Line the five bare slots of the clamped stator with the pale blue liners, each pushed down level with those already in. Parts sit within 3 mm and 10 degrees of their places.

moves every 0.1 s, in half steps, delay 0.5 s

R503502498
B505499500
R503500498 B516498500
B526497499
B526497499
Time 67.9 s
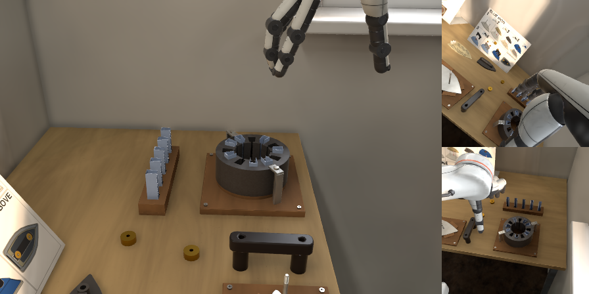C529 R544556414501600500400500490137t521485675i530648677m506649678r482650673l460647646e638489336

B514498500
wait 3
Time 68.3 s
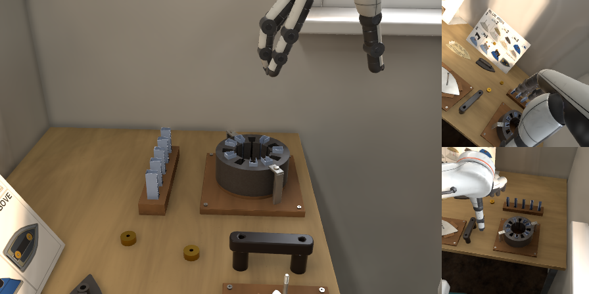C529 R540556414500600500400500490137t521484675i530648677m506649678r482650673l460647646e635489336

hold
hold
hold
hold
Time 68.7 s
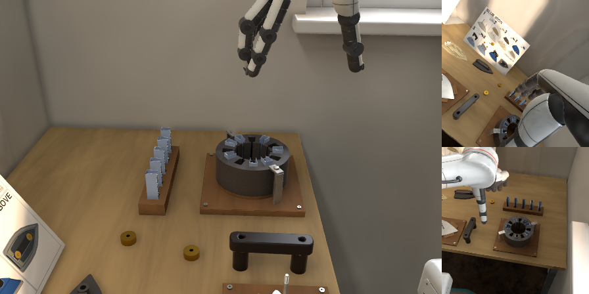C529 R534556415501600500400501490137t521484675i530648677m506649678r482650673l460647646e628489337

Ri499500500m500495500r500499500
Ri496500500m500466495r500478502l501493503
Ri494500500m501428470r501439488l503462509
Ri493500499m502428443r503414448l509419487
Rm503457441r503437426l509419447
Rm502485466r502475440l505455435
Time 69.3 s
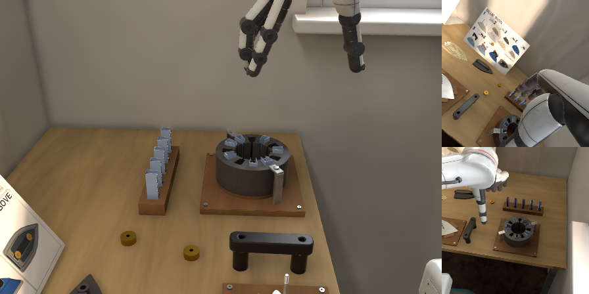C529 R534556415501600500400501490137t521484675i530649677m506649678r482650673l460647646e628489337

Rm501496489r501498473l501492456
Rm500498492
Rt500501500i499500500r500500498l501502495
R496504498t500507501i500494500m500500496
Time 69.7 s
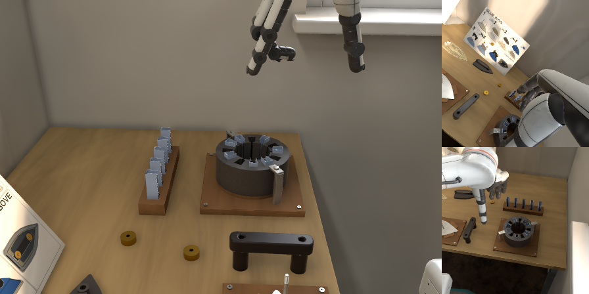C529 R534556415501600500400501490106t521484675i524647677m507577645r483581655l464599653e628489337

R488508501t500512501i500490500
R462518505499502503500t500515501i501489500
R432528511499504503500t500513500i500489499
R404538515501506504500t500513500i500489500
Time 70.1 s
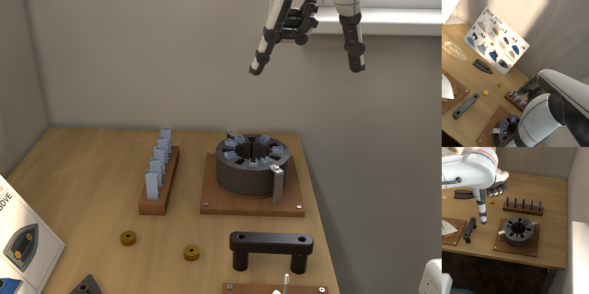C529 R534556415501600500400501490097t521484675i522643678m509562611r486557595l469554588e628489337

R389542518502506506500t500513500i500488500
R383546517502506506500t500513500i500487500
R385550516501508509500t500511500i500488500
R390562517502508511500t500510500i500489500
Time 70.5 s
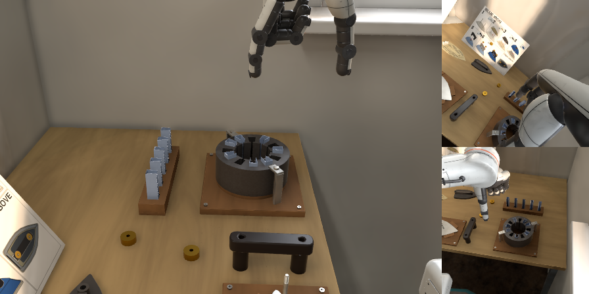C529 R530558415500600499400500491079t522497677i522632678m509562606r486557594l470556585e627489340

R395572517502506511500t500510500i500495500
R401582515502506511500t500499500i500499500
R409584512504506509500t500507499i500490499m500500498r500501498l500500498
R434576509503506508500t500502500i500498500m500499500r500501500l501500500
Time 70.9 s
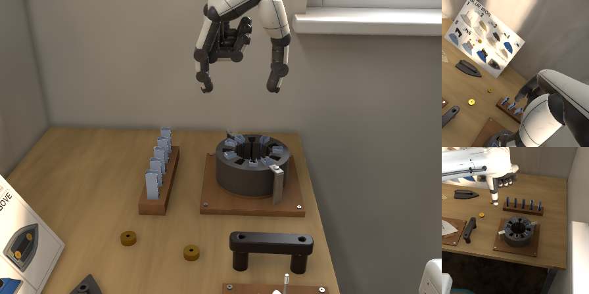C529 R506567420500600499400500495055t522514677i522617678m509562606r486557594l470556585e615487355

R457564505t500507499i500495499m500500499r500500499l501500500
R481542501t500501500i500503500m500500501r500500501
R494520499
R502506499
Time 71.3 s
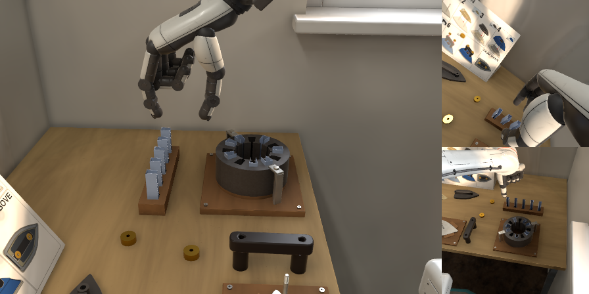C529 R482582424497600499400497500040t522524677i522608678m509562606r486557594l470556585e598490368

hold
hold
hold
hold
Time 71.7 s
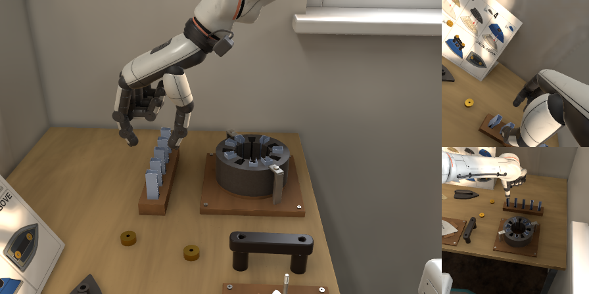C529 R471596426495600499400495502032t522529676i522603677m509562605r486557593l470556585e588494374

hold
R505500497
hold
hold
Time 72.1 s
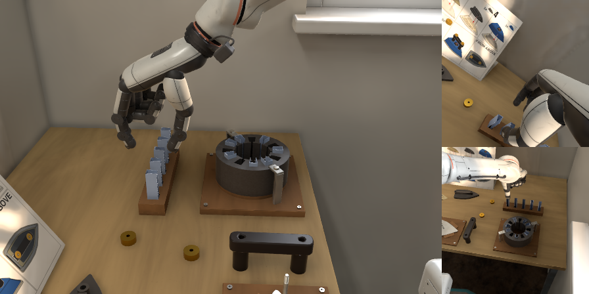C529 R470597426493600500400493502034t522528676i522605678m509562605r486557594l470556585e588494374

hold
R501506494t500504500i500497500
R502516492
R501524487i500497500
R500528486t499503500i499497500
R500532486i499497500
R499532488t500503500i500496500
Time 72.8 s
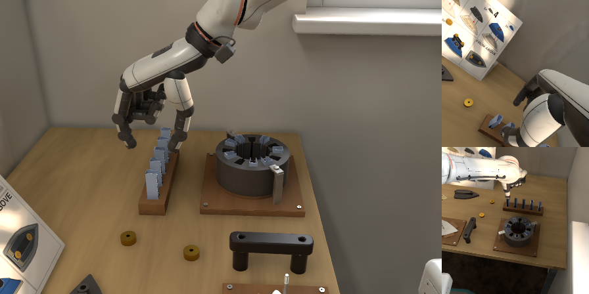C529 R471597426493600500400493502034t522528676i522605678m509562605r486557594l470556585e588494373

R500530493501500502500t500503500i500496500
R502528496i500496500
R503526498t500503500i500496500
R503518498i500496500
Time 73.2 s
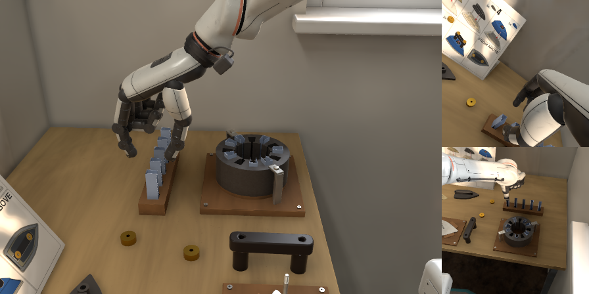C529 R470602424493600500400493502028t522532676i522602678m509562605r486557594l470556585e587494374

R503508498t500503500i499496500
Rt500503500i499496500
Ri500496500
Rt500503500i500495500
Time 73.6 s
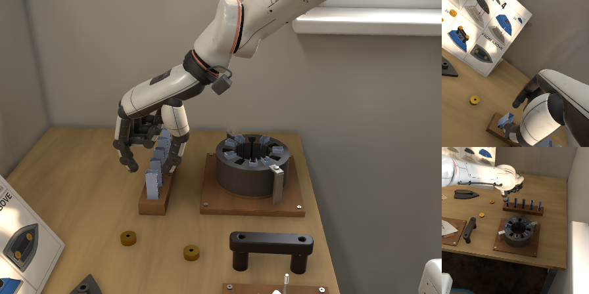C529 R470608423493600500400493502024t521535676i522599678m509561605r486557594l470556585e585495375

Rt500503500i500495500
Rt500503500i500495500
Rt500503500i501495500
Rt500503500i501495500
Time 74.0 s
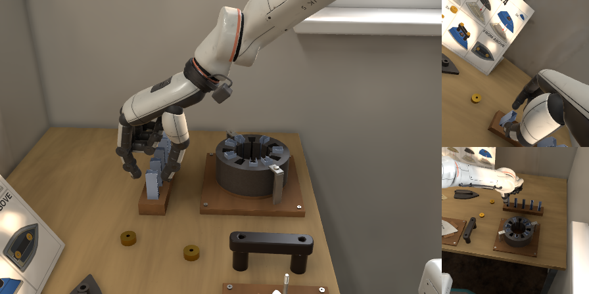C529 R470611422493600500400493502018t521539676i521594678m509561605r486557594l470556585e584496375

R503494498t500503500i501495500
R503484498t499503500i500495500
R502460499t499500500i500498499
R503436501t500504499i500495498m500500498r500500498l500500498
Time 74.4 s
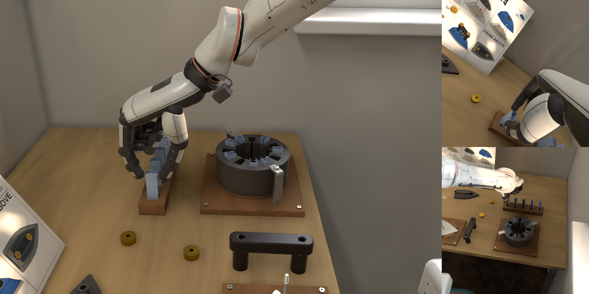C529 R470611422493600500400493502012t522542676i522589678m509561605r486557594l470556585e584496375

R508420502500504500500t501507498i501493497m500499495r500500496l500500496
R516418506499512498500i501494498r500500496l501500496
R532432519496526498500t501508498m500500495r500500496l501501496
R550450534493542497500m500500495r500500496l501501496
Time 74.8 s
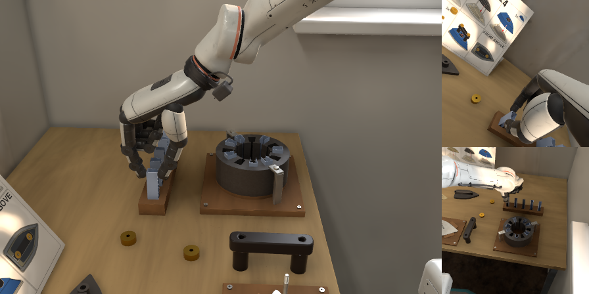C529 R470609422493600500400493502007t522545677i523583679m509562605r486557594l470556585e585495375

R563474542492552496500r500501496
R567492544492556496500m500500496r500501496l500501497
R567500544492556496500m500500496r500501496l500501497
R564500543493554497500
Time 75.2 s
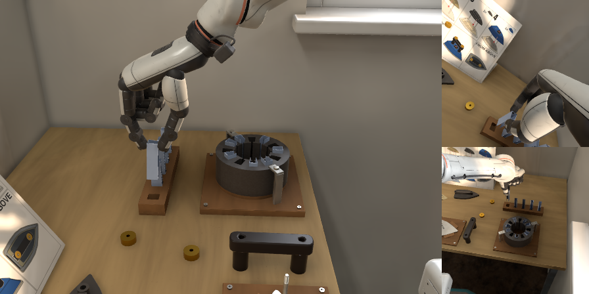C529 R471593423493600500400493506005t521545676i523581678m509561601r486557590l470556581e591492370

R567502544492556498500m500500496r500501497l500501497
R570502544492558498500
R575502548493562500500m500501497r499502498l500501498
R576502550493564500500
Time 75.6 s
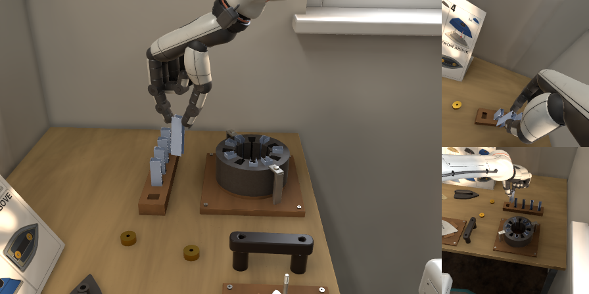C529 R482586431494600497408496538005t521545676i523582678m509561597r486557586l470557577e601489365

R581504551493566500500m500502498r499502498
R582504552494568502500
R571508543494558502500
R554514533496544501500
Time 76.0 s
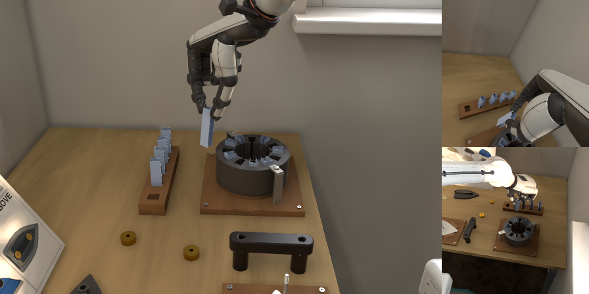C529 R498586442491599491436501577005t521545676i523582678m509562591r486558581l469559573e607488361

R532514519499526498500
R516512506501512497500
hold
hold
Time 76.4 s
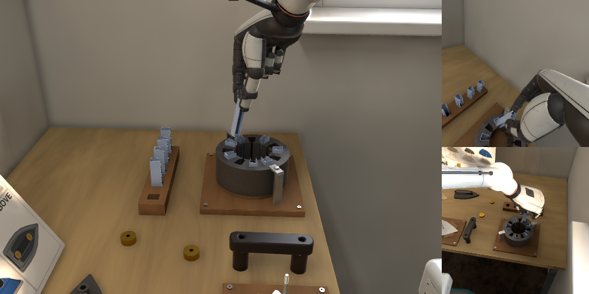C529 R514586454483598491482506598006t521546676i523582678m509564589r485560580l469559572e610487359

hold
R502510503496492498500
R501518509493486497500
R503518508
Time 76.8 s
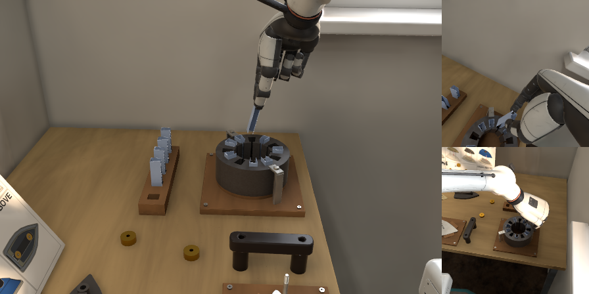C529 R522588459480598493504508600006t521546676i523582678m509564589r485560579l469559572e610487360

R503514501
R503506498500500500500
R507504500
R509502503
